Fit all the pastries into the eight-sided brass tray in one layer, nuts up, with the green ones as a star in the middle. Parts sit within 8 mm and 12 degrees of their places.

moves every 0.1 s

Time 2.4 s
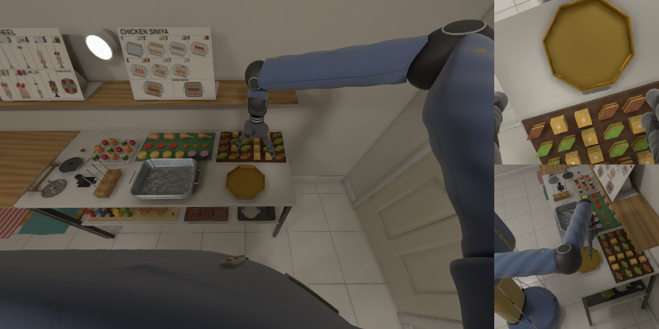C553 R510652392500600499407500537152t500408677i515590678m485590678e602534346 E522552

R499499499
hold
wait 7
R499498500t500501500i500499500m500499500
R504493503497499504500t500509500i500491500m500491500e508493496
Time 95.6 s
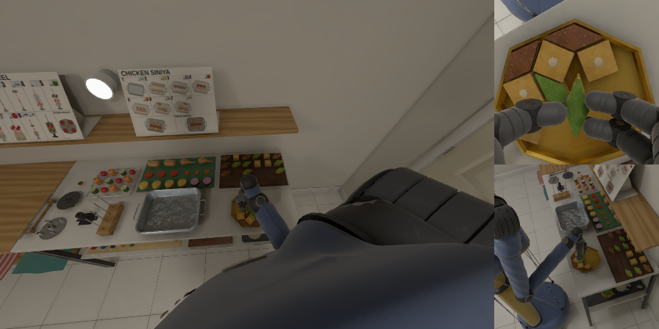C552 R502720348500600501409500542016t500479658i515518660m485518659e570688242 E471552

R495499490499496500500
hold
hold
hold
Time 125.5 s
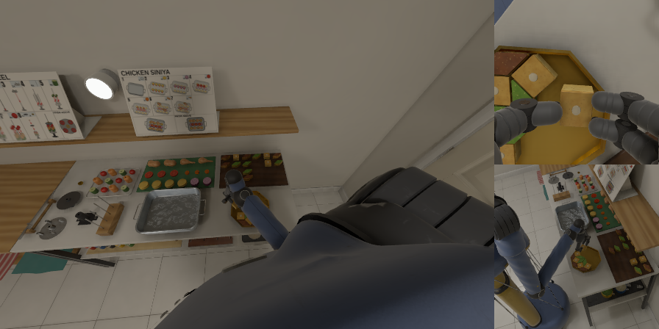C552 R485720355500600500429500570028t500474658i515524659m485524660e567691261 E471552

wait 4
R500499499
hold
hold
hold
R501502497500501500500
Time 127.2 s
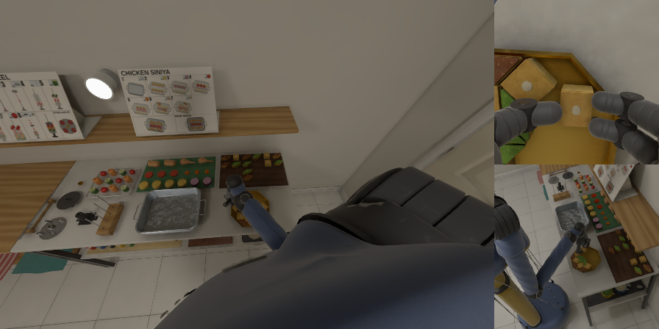C552 R486728354500600500430500571028t500474658i515524659m485524660e567690257 E471552

hold
hold
Rt500502499i500498499m500498499
R500498498t500500501i500499500m500499500
R500497498t500498500i500502500m500502500
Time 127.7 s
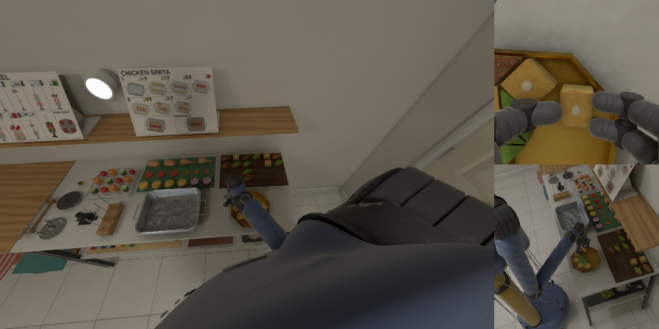C552 R486728353500600500430500571028t500474659i515524659m485524660e567690257 E471552

R500497499t500497500i500503500m500503500
R500495499t500496499i500505500m500505500
R499492501t500497500m500504500
R498489514500502499500t500498500i500503501m500503500
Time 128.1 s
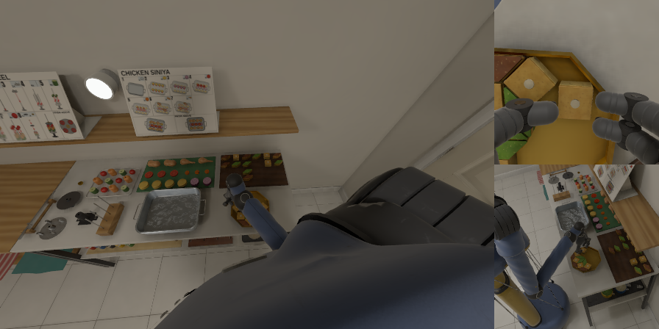C552 R486726354500600500430500571036t500470658i515528659m485528660e567691258 E471552

R498489530500504499500
R498493540500505500500
R497497544500505500500
R496498545501505500500
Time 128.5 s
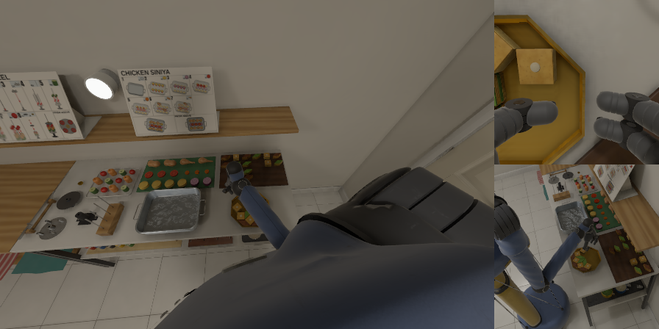C552 R485724369500600499434500575037t500469659i515529660m485529660e558691269 E471552

R496498545501505500500
R497498545501505500500
R497498545501505500500
R498498545501505500500
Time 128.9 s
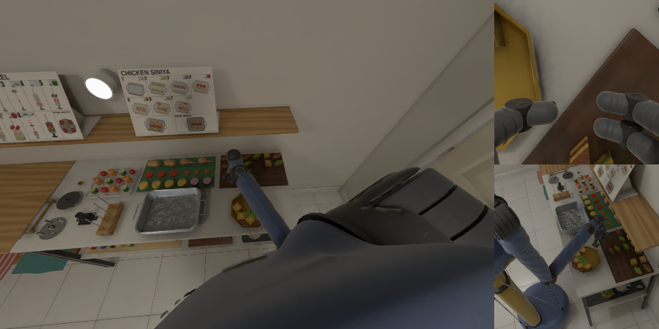C552 R483724391500600499441500581038t500469659i515529660m485529660e549691283 E471552

R498499544501505500500
R497503544501505500500
R497506545501505500500
R497504545501505500500
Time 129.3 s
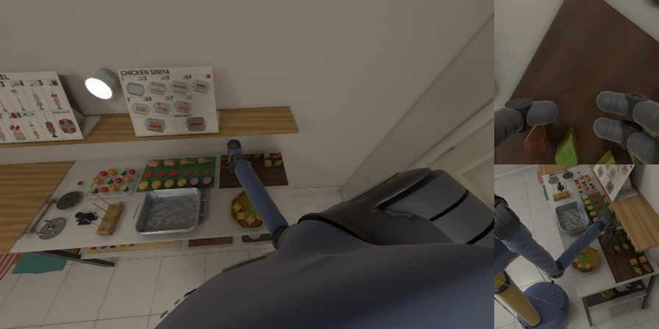C552 R483726411500600499447501585038t500469659i515529660m485529660e541688297 E471552

R497500545501505500500
R497498545502505500500
R497498543502505500500
R498498533501505500500
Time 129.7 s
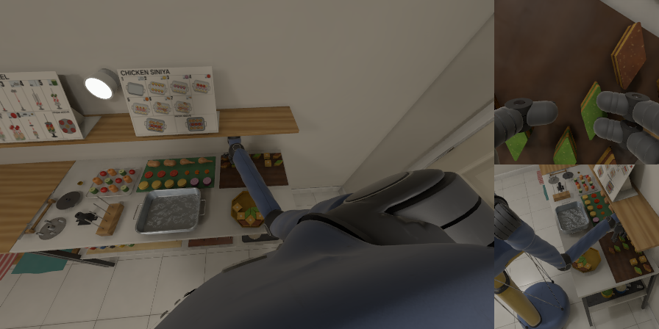C552 R481726430500600499454501589038t500469659i515529660m485529660e534682311 E471552

R499497521501504500500
R499497509
R499498502502501500500
R500498499
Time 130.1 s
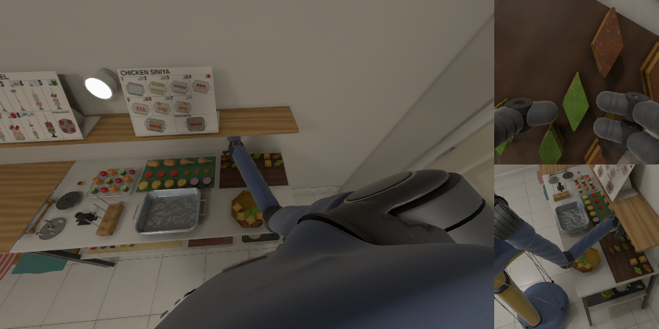C552 R481726434500600500456500590038t500469659i515529660m485529660e532680316 E471552

hold
hold
hold
R499504498t500503500i500499500m500499500
R499508498t500504499i500498499m500498499
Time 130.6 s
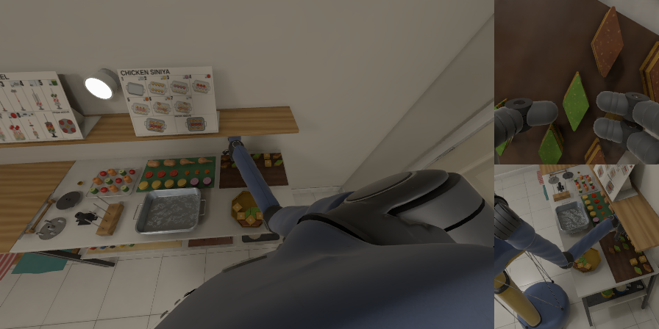C552 R481727434500600500456499590037t500470659i515529660m485529660e532681316 E471552

Rt500502500i500499500m500499500
Rt500502499i500498499m500499499
Rt500503499i500497499m500498499
Rt500504499m500497499
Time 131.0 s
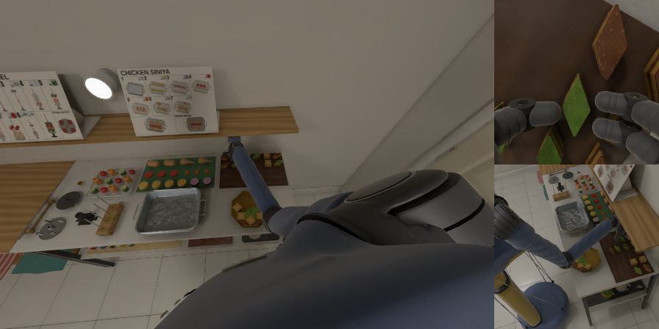C552 R481729434500600500456499590033t500473658i515528660m485528659e532681315 E471552

Rt500501501i500498501m500498501
R499499499t500502501i500496501m500496501
Rt500502501
Ri500495500m500495500
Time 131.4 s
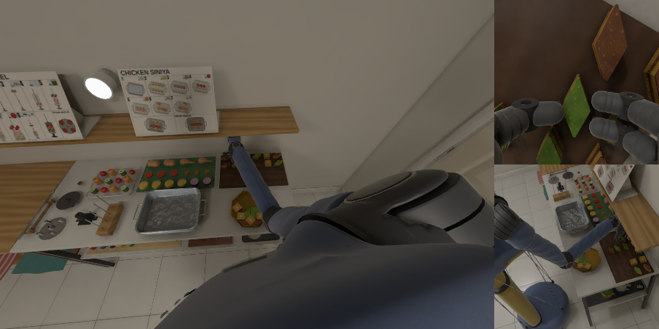C552 R481729434500600500456499590025t500476658i515523660m485524660e532681315 E471552

Rt500503500i500495500m500495500
Rt500503500i500495500m500495500
Rt500503500i500495500m500495500
Rt500499499i500500499m500500499
R500499498t500501498i500499499m500499499
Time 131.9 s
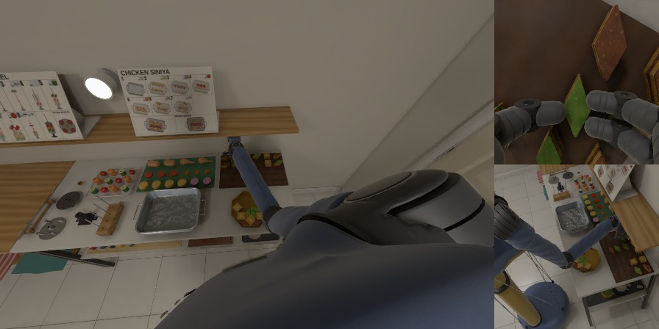C552 R481729434500600500456499590019t500477659i515519661m485520661e532681315 E471552

Rt500503497i500498498m500498498
Ri500497499m500497499
Rt500505499i500496499m500496499
hold
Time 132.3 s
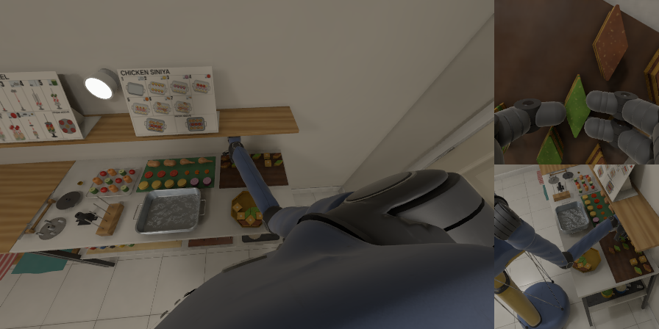C552 R481729434500600500456499590019t500478658i515519660m485519660e532681315 E471552

hold
R500498499t500505498i500495498m500496498
R500495499m500495498
R500492499
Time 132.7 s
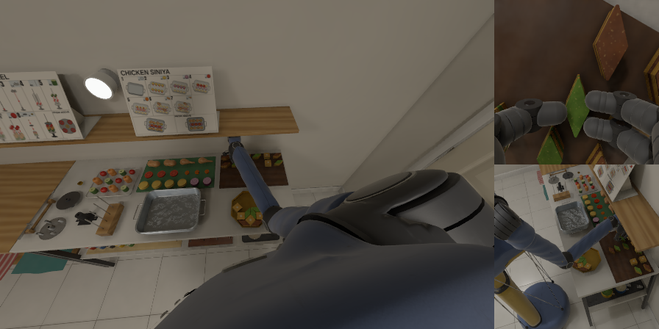C552 R481728434500600500456499590017t500479659i515518660m485518660e532681315 E471552

hold
R500496496500501499500
R500498485
R502498474
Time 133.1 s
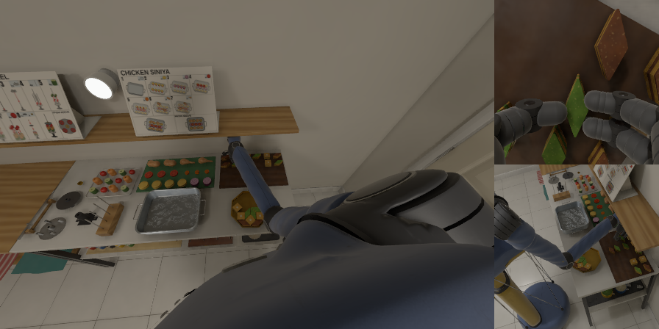C552 R481727431500600500457500590016t500479659i515517660m485518659e534681314 E471552

R503499467
R502498467
R501499467499501500500
R502499467e512506480
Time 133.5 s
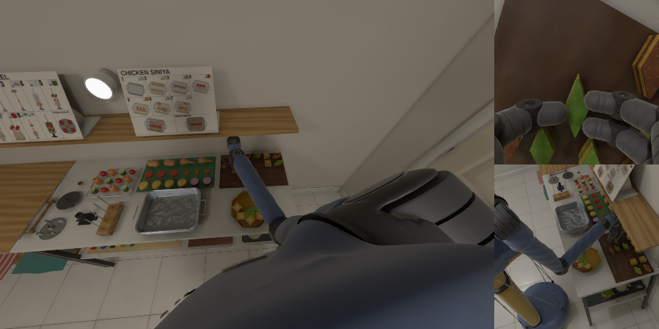C552 R482727418500600501458499591016t500479659i515517660m485517659e539686304 E471552

R502498467e514506480
R502495468e514506480
R503486467e514505483
R504478467499501500500e516503485
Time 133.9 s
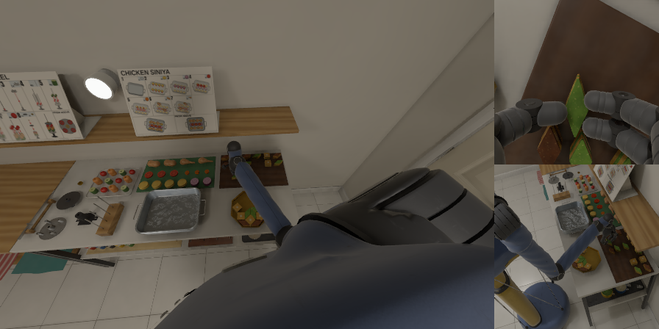C552 R483724404500600501458500591016t500479659i515517660m485517659e546688295 E471552

R506482468e516503484
R507492468e515504481
R507497468t500506497m500497499e514504479
R507498468e515503479
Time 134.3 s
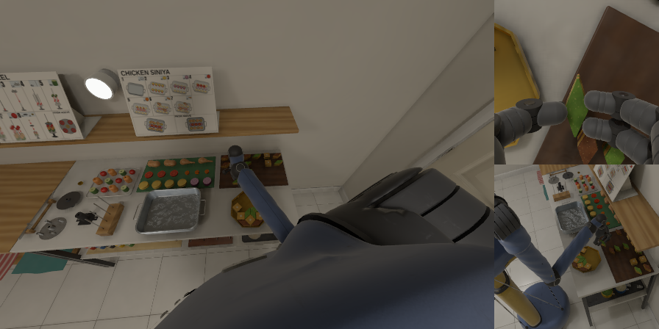C552 R486720391500600501459500591016t500479659i515517660m485517659e554690287 E471552

R506499468500501500500
R506499468
R507499468
R507499468499500500500
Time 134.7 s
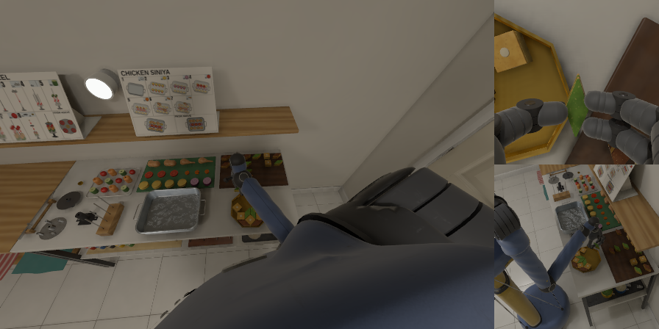C552 R489720378500600501460499591015t500479659i515517660m485518660e562691278 E471552

R506500468
R506499468
R507499468499501500500
R507499468
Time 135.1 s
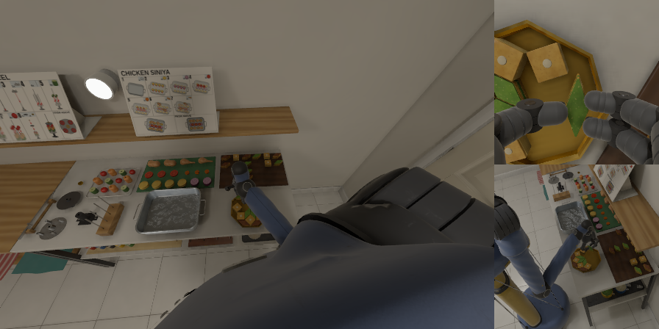C552 R492720365500600500460500592015t500479659i515517660m485518660e569690268 E471552

R507499467
R506499468
R505499474500501500500
R504499482
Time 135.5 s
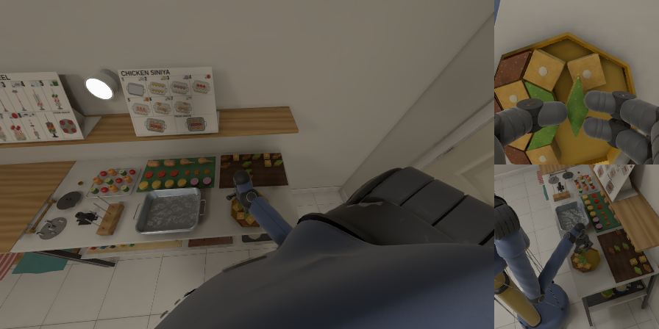C552 R495720353500600500461499592015t500479659i515517660m485518660e576689260 E471552

R502499490
R500499496
hold
hold
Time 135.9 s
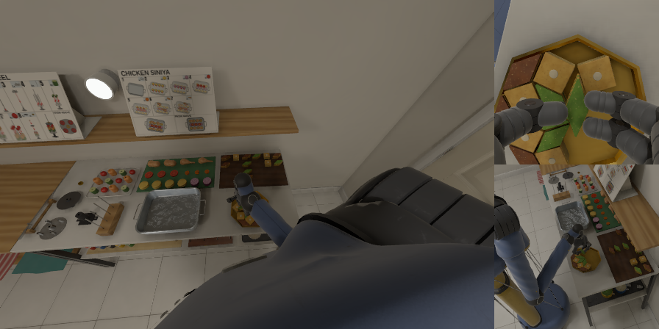C552 R495720350500600500461500592015t500479659i515517660m485518660e578689258 E471552

R500502498500501499500
R500505498500503499500
R500508498
R499510498
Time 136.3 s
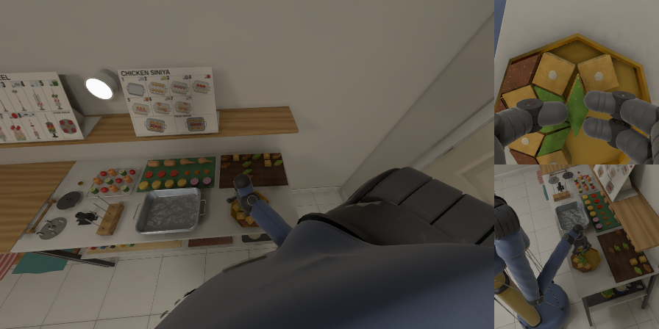C552 R495723350500600500464500593015t500479659i515517660m485518660e578688258 E471552

R499511498
R499512498
R499509498
R499505498
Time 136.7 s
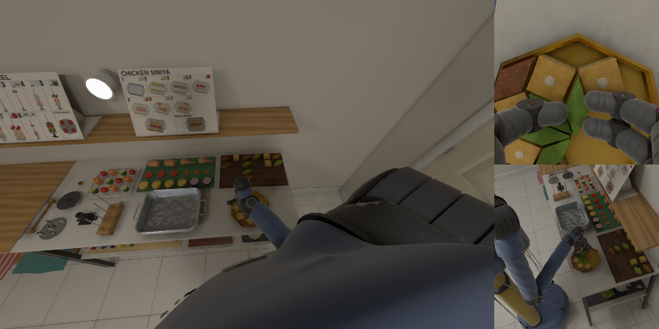C552 R495728350500600500464500593015t500479659i515517660m485518660e578689256 E471552

hold
R500500499
hold
hold
R500498499t500504498i500497499m500497499
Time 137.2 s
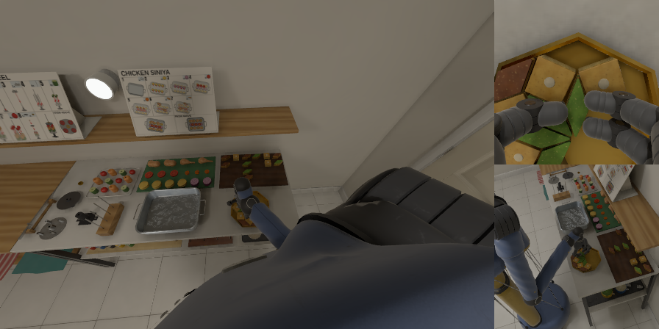C552 R495729350500600500463500593015t500479659i515517660m485518660e578688255 E471552

R500497499t500501500i500499500m500499500
Rt500499500i500501500m500501500
R499497499t500497500i500502500m500502500
R499495499t500496500i500504500m500504500
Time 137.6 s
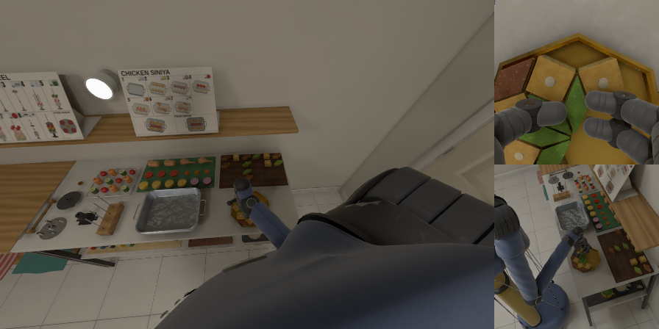C552 R495728350500600500463500593018t500478659i515518660m485519660e578688256 E471552

R501492502t500492500i500509500m500509500
R508490515500502500500t500489501i500513500m500512500e495502508
R515489531500504500500m500510500e489503514
R520493543500505500500e484504518
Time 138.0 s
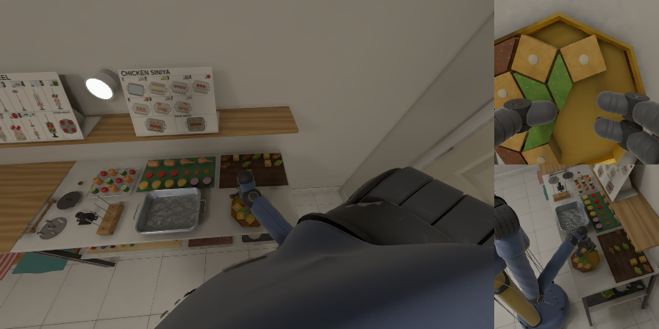C552 R499724359500600500467500594040t500467660i515530660m485530660e576689259 E471552

R522496548500505500500t500498500i500503500m500503500e482504522
R523499549500505500500t500500499e483503525
R523498549501505500500e485502528
R524498550501505499500e487500530
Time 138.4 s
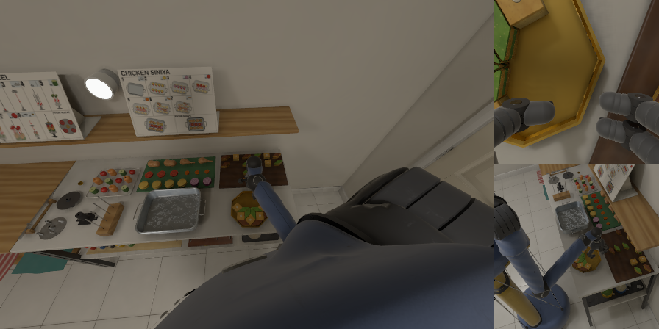C552 R510724380499600499474501597043t500467659i515532660m485532660e567690269 E471552

R524498550501505499500e488499532
R524498550501504499500e488498534
R524499549501504499500
R524502549501505499500
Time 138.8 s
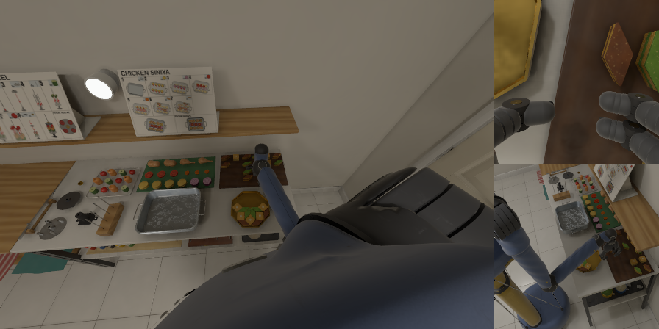C552 R520724401499600499481501598043t500467659i515532660m485532660e561690282 E471552

R524505550502505499500
R524505550502505499500
R524501550501505499500
R524499550501505499500
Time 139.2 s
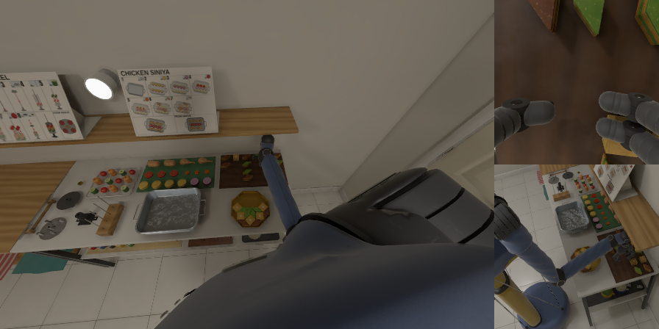C552 R530727423499600499488501599043t500467659i515532660m485532660e556687298 E471552

R523498548502504499500
R518498536502504499500
R512497524501504499500
R506497511501503500500
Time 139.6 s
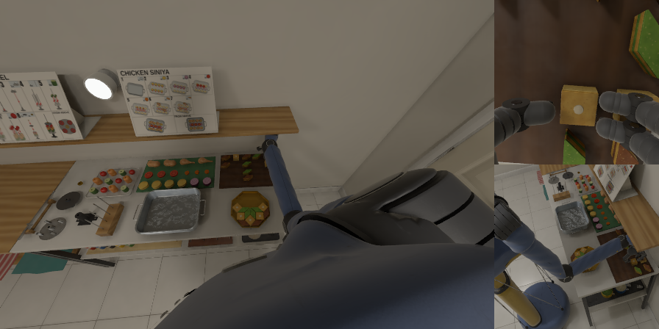C552 R537726437500600499494501600043t500467659i515532660m485532660e554683311 E471552

hold
hold
R499498499501500499500
hold
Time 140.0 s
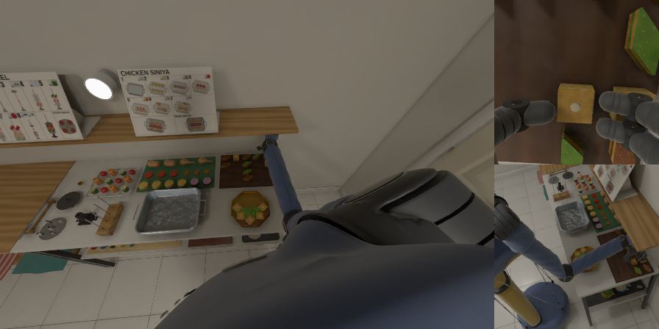C552 R537726437500600500495500600043t500467659i515532660m485532660e554683312 E471552

hold
R501504498
R501508497
R501506497
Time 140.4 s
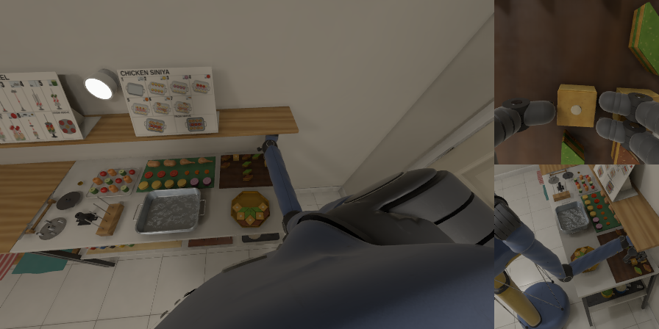C552 R538729437500600500495500600043t500467659i515532660m485532660e553683311 E471552

hold
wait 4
R499498499
R499497500
hold
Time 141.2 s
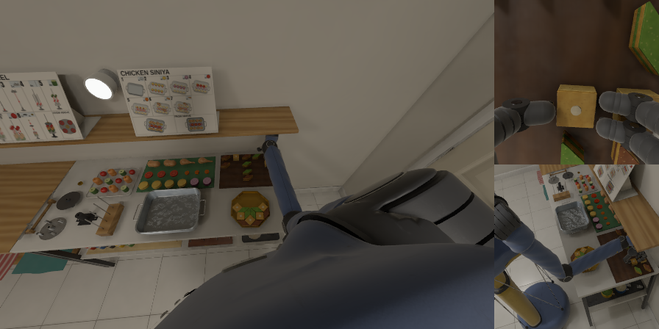C552 R538729437500600500495500600043t500467659i515532660m485532660e553684311 E471552

R500498499
hold
Rt500505500i500496500m500496500
Rt500506500i500495500m500495500
Ri500495500m500495500
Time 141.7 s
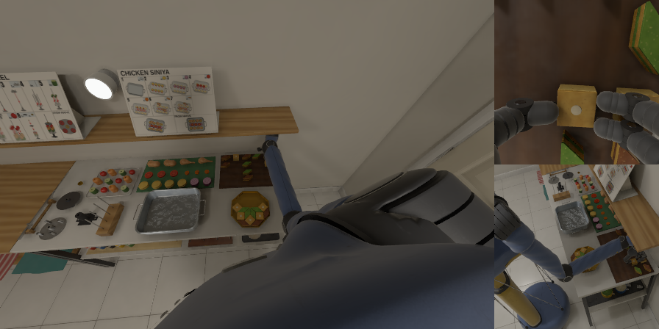C552 R538729437500600500495500600035t500471659i515529660m485529660e553683311 E471552

Rt500499500i500495500m500495500
Ri500499500m500499500
Rt500501498i500499499m500499499
hold
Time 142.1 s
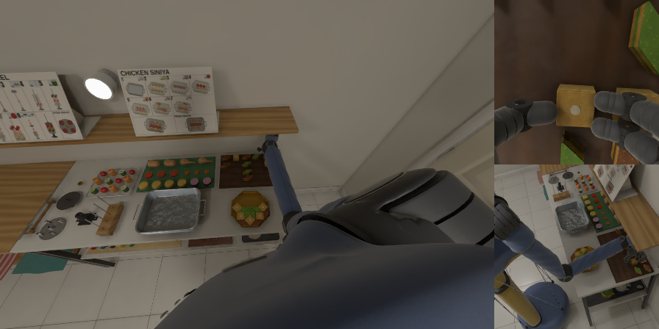C552 R538729437500600500495500600034t500470658i515527660m485527660e553683311 E471552

Rt500504499i500498499m500498499
Rm500497499
R499495499t500504499i500497499
R499492497i500496499m500496499
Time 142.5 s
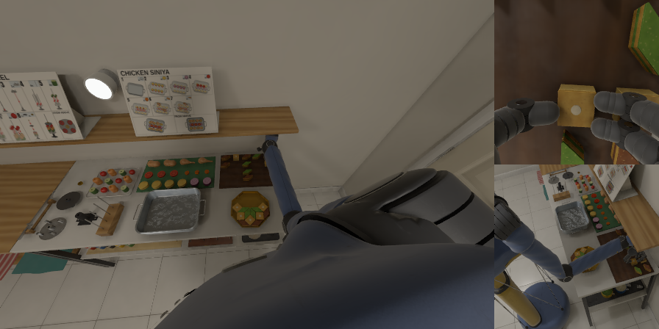C552 R538729437500600500495500600033t500471658i515526659m485526659e553683311 E471552

R497493490t500505498
R495497482
R493498475i500496499
R493497472500501500500m500496499
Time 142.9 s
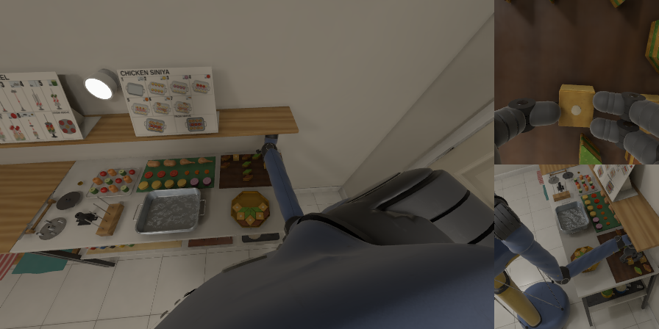C552 R535727429500600500495500600030t500472658i515525659m485525659e555685305 E471552

R492499470
R491499470
R491499470
R492498470
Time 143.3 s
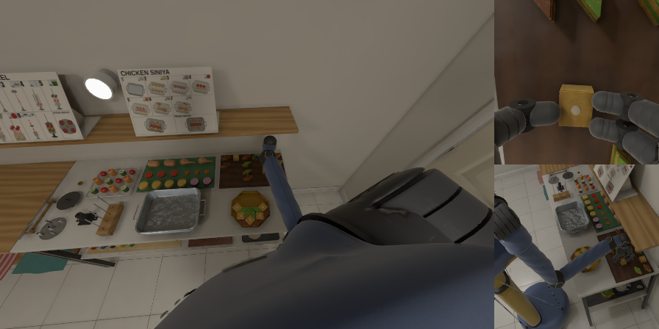C552 R532727419500600501495499600029t500473658i515524659m485524659e558688295 E471552

R491494470499501500500e509503482
R491489470e512502484
R492483470e513502485
R492480470500501501500t500505499i500497499e512501486
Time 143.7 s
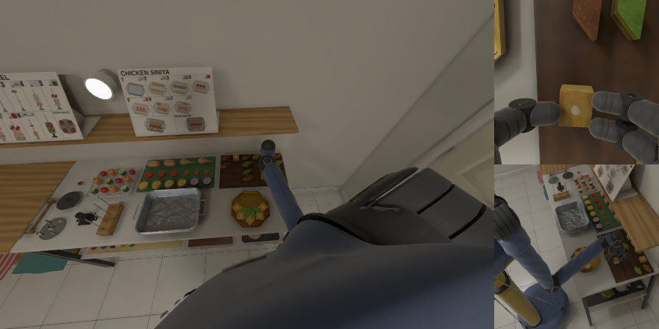C552 R529723406501600501496499600029t500473658i515524659m485524659e564689287 E471552

R492485470e511501485
R492493470e508501483
R492499470i500496499m500496499e506502481
R492499471499501500500e506501481
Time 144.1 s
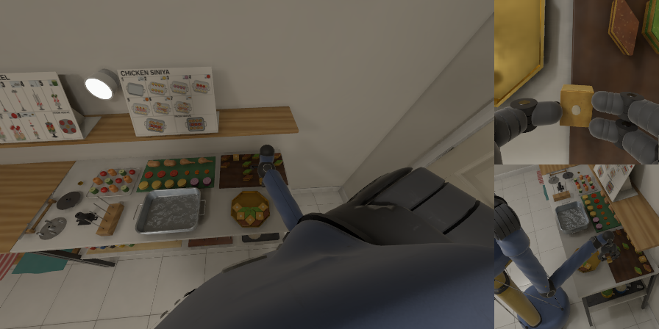C552 R525720394500600501497499600028t500474659i515524659m485524659e570689279 E471552

R491499470
R491499470
R492499470
R492499470500501500500
